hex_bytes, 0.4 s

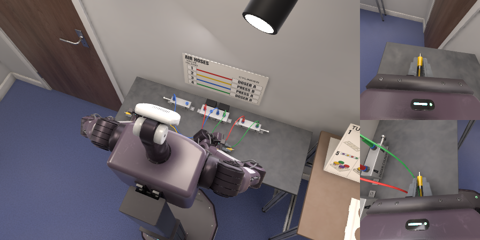R 160 1607 573, 68 73 -3, -19 13 -97, 13. L -394 1608 797, -69 59 42, 42 -15 90, 13. Base. Camera 1642, -6 90 42, 100 6 0

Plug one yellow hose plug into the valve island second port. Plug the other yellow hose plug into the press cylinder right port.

87B68C60DAE4679B02FFF84495A55B4545694D6FFF800800800
